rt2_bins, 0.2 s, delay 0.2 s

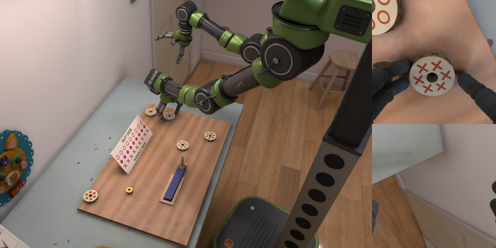R 768 -155 245, 65 6 -76, 75 8 65, 126, tips 0 -75 146, 12 74 147, -12 74 147. L 613 38 39, 0 0 -100, -41 -91 0, 55, tips 0 36 145, 12 -36 147, -12 -36 147. Base. Camera -113 984 1083, 41 -61 -68, -81 -58 3

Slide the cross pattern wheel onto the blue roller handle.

0 128 128 128 128 128 128 0 128 128 128 128 128 128 128 128 128 128 128 128 128 128 128 190 128 127 128 128 129 128 128 129 128 128 128 128
